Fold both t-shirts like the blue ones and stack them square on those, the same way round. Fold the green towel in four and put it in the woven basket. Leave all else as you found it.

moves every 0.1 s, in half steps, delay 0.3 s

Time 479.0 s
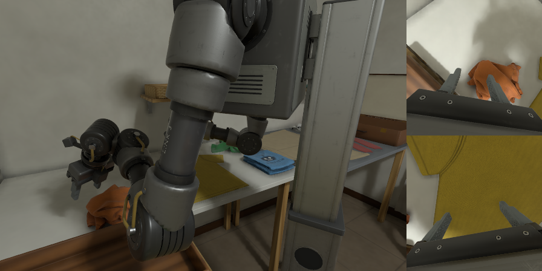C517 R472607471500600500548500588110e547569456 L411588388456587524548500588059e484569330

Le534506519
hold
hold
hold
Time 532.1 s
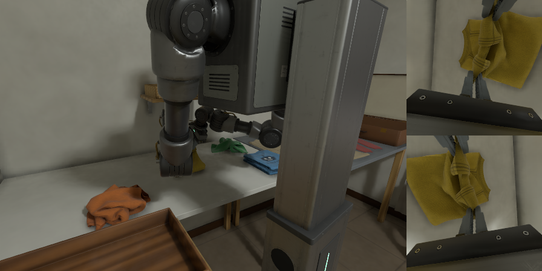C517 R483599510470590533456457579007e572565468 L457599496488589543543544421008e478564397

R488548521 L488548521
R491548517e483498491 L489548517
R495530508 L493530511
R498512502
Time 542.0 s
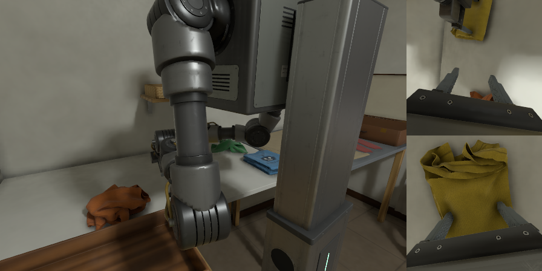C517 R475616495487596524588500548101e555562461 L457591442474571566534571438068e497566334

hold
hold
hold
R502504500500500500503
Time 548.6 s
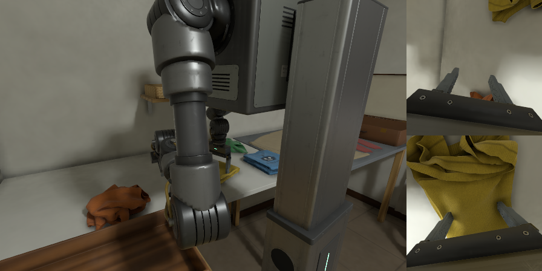C517 R519617485499600501418499557101e564522519 L457592442474571566534571438068e497566334

R533506491500458500500
R531506491500458498500
R531504491500458498500
R530506493500458500500e520504504
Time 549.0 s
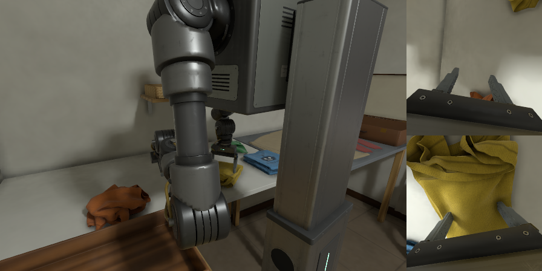C517 R525617483500600500405500532101e567521520 L457592442474571566534571438068e497566334

R530506493500456500500e522506504
R528506494500458500500
R527506492498458498500
R526506494498458498500
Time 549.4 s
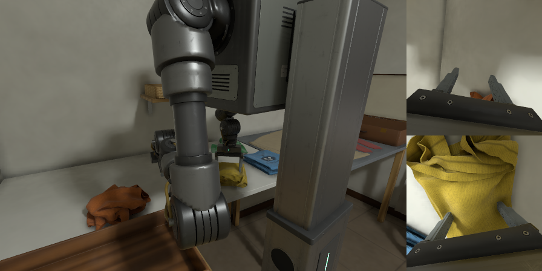C517 R531617482500600501400500504101e571521522 L456592442474571566534571438068e497567334

R524506494500458500500
R522504494500462500500
R520504494500468500500
R518506496500476500500
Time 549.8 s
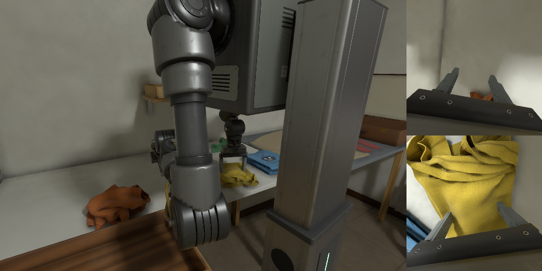C517 R536617481500600500403500475101e573521522 L457592442474571566534571438068e497567334

R516506497500482500500
hold
hold
R504506500500498498500
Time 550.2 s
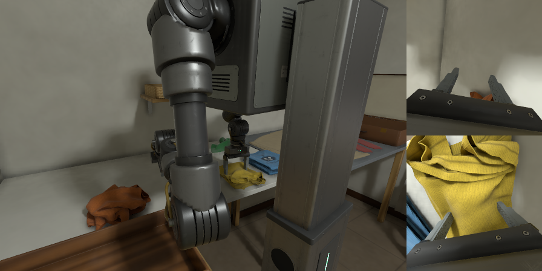C517 R539617480499600500410500456101e575520523 L457592442474571566534571438068e497567334

hold
hold
hold
R502494500500498500500
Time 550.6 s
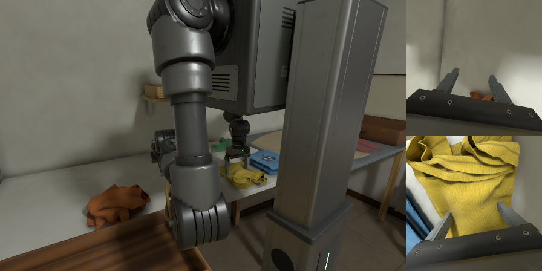C517 R540617480500600500411500453101e575520523 L457592442474571566534571438068e497567334

R502484498500496500506
R499478492
R501476484500498500509
R506482471
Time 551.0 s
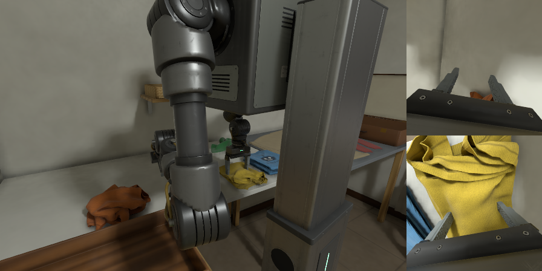C517 R540615480500600500412500453101e575519523 L457592442474571566534571438068e497567334

R513490461
R518502454
R522510452e481522484
R522512456
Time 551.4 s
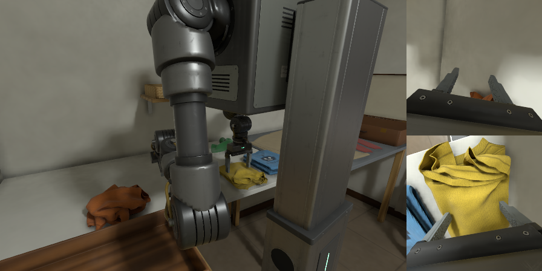C517 R541612474500600500412500452110e572519523 L457592442474571566534571438068e497567334

R521508458
R521504462
R521502462
R521502464
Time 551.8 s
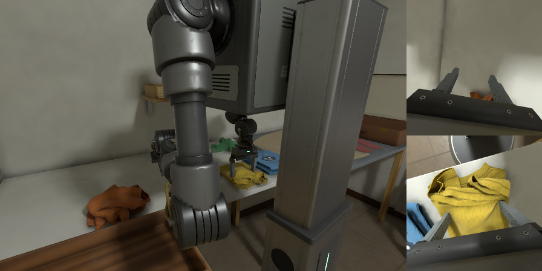C517 R546614466500600500412500452110e568524519 L457592442474571566534571438068e497567334

R521500462
R521500464
R521500464e464510479
R519500464e452502478
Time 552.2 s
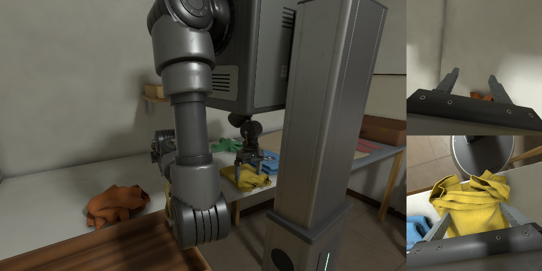C517 R550614458500600500412500452110e565528515 L457592442474571566534571438068e497567334

R516496471e454500478
R514490475e456498480
R510480479e450490482
R507466487e434472482
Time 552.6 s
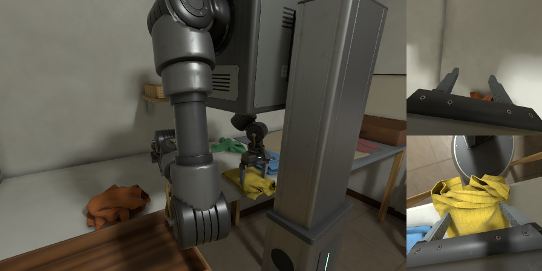C517 R554614451499600500412500452110e557530511 L457592442474571566534571438068e497566334

R503458494e424458482
R502470498500500498500e445466489
hold
R502498500
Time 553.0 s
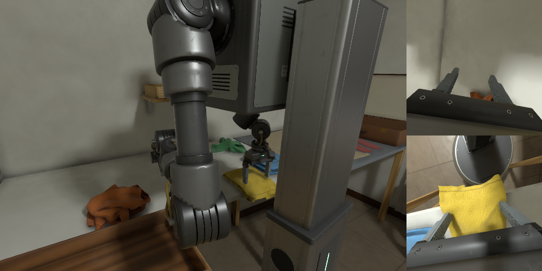C517 R555607448499600500412499452110e545525507 L457592442474571566534571438068e497566334

hold
hold
hold
hold
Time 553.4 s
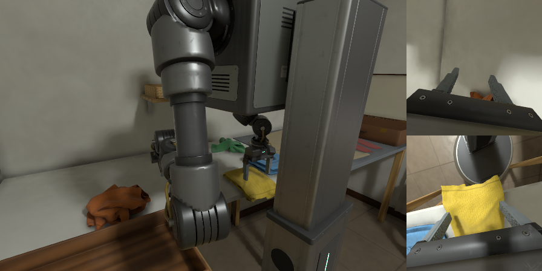C517 R555606448500600500412500452110e542523506 L457592442474571566534571438068e497567334

hold
hold
hold
hold
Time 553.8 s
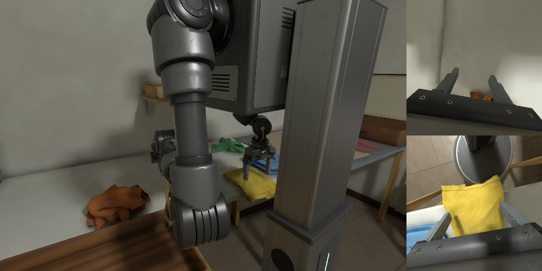C517 R555606448500600500412500452110e542523506 L457592442474571566534571438068e497567334

hold
B500500501
B499500507
B497500518
B494500531
L500500496 B492500544
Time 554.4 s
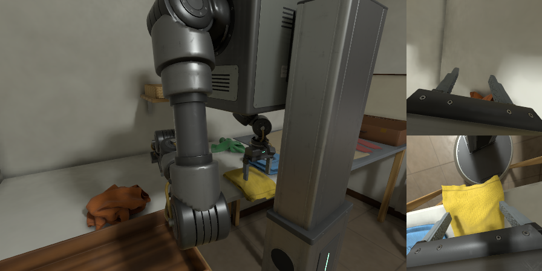C517 R555606448500600500412500452110e541523506 L456592442474571566534571438068e498567334

B490500556
R498500498 B489499564
R498500500 B487499572
R500500500500498500500 L500500498 B486499576
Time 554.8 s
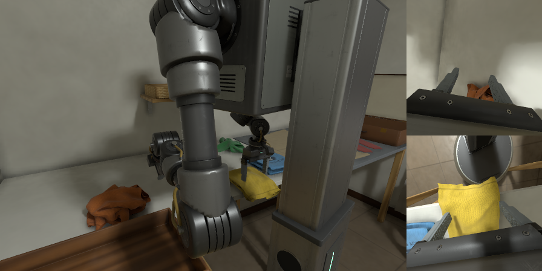C517 R551606446500600500418500443110e529523502 L453592430467571563540570442068e506567325

B486499579
B486499580
B486499580
B486499575
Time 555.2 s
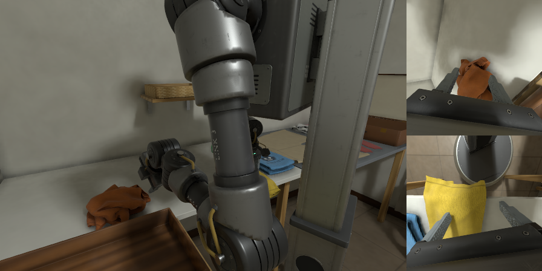C517 R542606441500600500432500427110e509523491 L450592405455571555552571451068e524566313

B487499569
B489499559
B492499549
L498500502 B494500538
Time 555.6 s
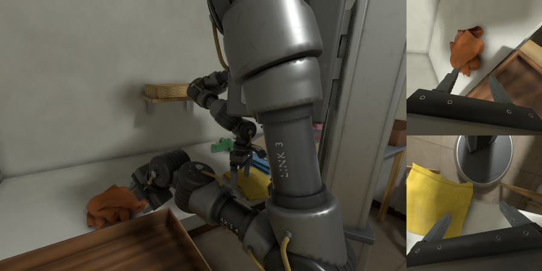C517 R534606433500600500450500413110e492523475 L453592378444571543561571464068e545566305

L498500504 B495500525
B497500512
R502500502500502500500 B493500504
L500500502 B481500500
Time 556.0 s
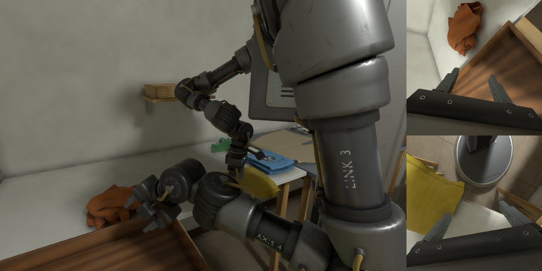C517 R531606428500600500462500408110e484523466 L457592362439570536565571473068e556566303

B464500499
B452500499
B444500499
B443500499
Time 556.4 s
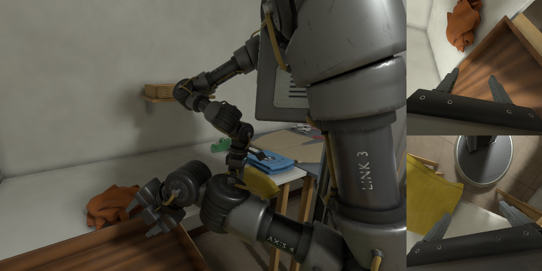C517 R534606427501600500462500407110e490523463 L461592360439571535566570473068e564567301

R498500500 B448500500
B457500500
B472500500
hold
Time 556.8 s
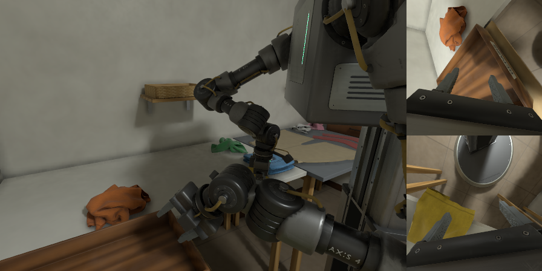C517 R558606421500600500462500407110e513523458 L485591355438570535565571473068e587567296

B497500495
B498500486
B496500474
B495500464
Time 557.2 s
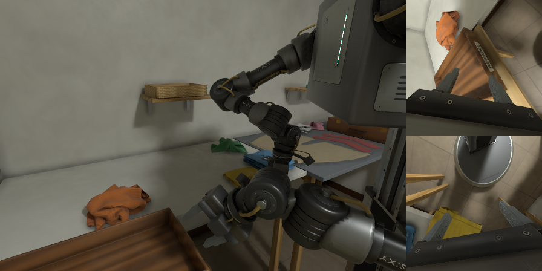C517 R568606419500600500462500407110e520523456 L495591352438570535565571473068e593567294

L506496501 B493500454
B491500446
B490500438
R500500502 B490501432
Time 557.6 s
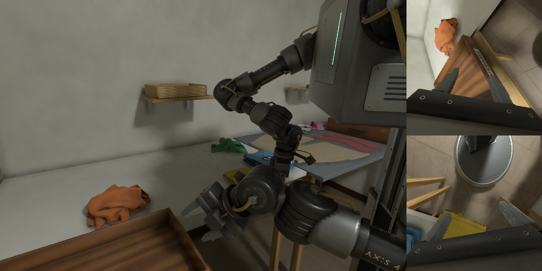C517 R573606421500600500455500411110e531523463 L495592361441570540563571468068e588567295

B488501426
B487501421
B487501418
R502500498 L500500500 B487501416
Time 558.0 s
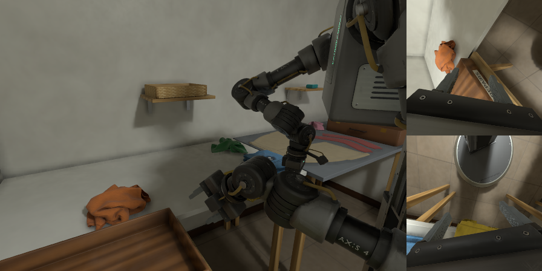C517 R587606424500600500439500421110e554523473 L499592379450571550556571457068e579567297

B486501416
B486501416
B487501418
B488501421
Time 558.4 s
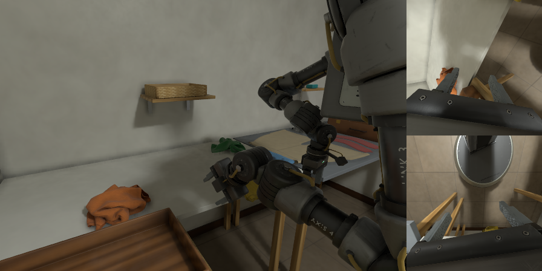C517 R605606424500600500422500437110e586523479 L509592401463571560545570445068e567567303

B488501426
B489501432
B490501439
B491501447
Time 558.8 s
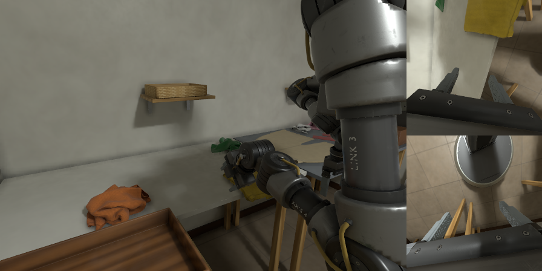C517 R623606419500600500410500457110e616523478 L524592420478571567531571436068e558567310

B493500456
R498500500 B495500465
L498500500 B496500475
R498500502 B497500485
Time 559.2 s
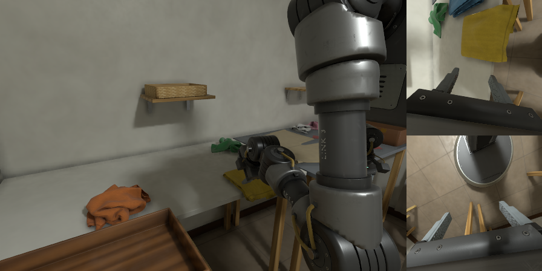C517 R635606413500600500404500473110e637523473 L538592431489571570519571432068e553567317

L498500498
hold
hold
hold
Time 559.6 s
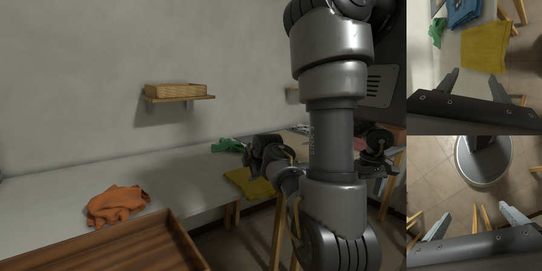C517 R639606411500600500402500479110e643523471 L543592434494571571515571431068e551567319

hold
hold
R500498500 L500498500
R500488500e500488500 L500488500e500488500
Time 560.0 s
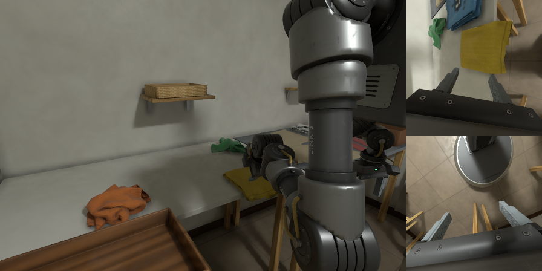C517 R639606411500600500402500479110e643523471 L543592434494571571515571431068e551567319

R500472500e500472500 L500472500e500472500
R500456500e496456500 L500456500e500458500
R500446498e490448499 L500446500e500456502
R500446500e490448499 L500444500e500454502
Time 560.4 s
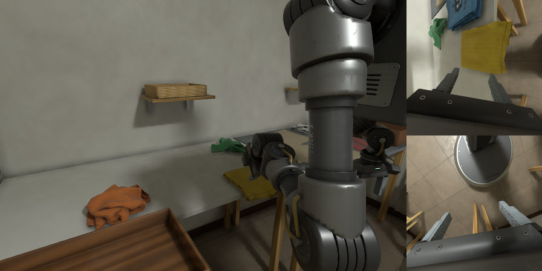C517 R639603411500600500402500479110e643520471 L543589434494571571515571431068e551564319

R500450500e496454500 L500450500e500456500
R500458500e502458500 L500458500e500456500
R500456498e500456500 L500456500e500456500
R502456500e500456500 L500456500e500456500
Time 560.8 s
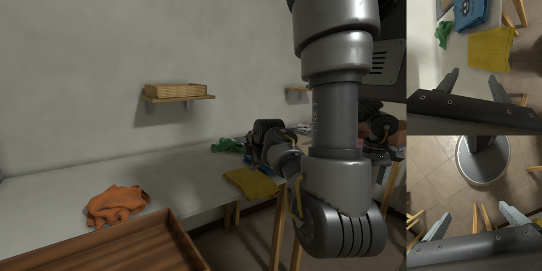C517 R639592411500600500402500479110e641510471 L543578434494571571515571431068e551555319

R500456500e500456500 L500456500e500456500
R500466500e510464499 L500466500e500456498
R500480500e514476499 L500480500e500464496
hold
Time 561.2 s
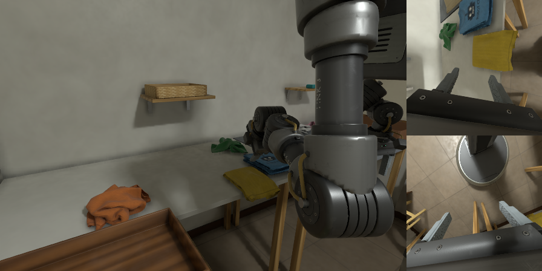C517 R639583411500600500402500479110e641501471 L543569434494571571515571431068e551546319

hold
hold
hold
hold
